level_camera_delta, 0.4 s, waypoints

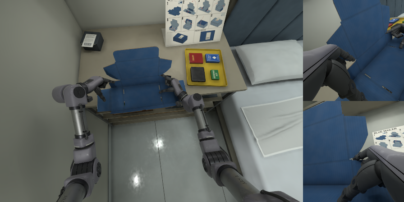R 63 733 402, -82 45 34, 4 -55 83, 68, tips 18 -7 124, 26 107 124, 5 44 74, -11 40 66, -27 37 60. L -238 651 319, 33 94 3, -31 14 -94, 69, tips 15 12 123, 25 -101 126, 5 -44 74, -11 -40 66, -27 -37 60. Base. Head -9 69. Camera 1576, 0 93 36, 100 0 0

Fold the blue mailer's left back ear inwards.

R500504498504499498507t482493495i501505497m500500500r500500500l500500500 L479513497491491492501t500500500i501496499m500500501r500500500l500500500 B500500500 E501500
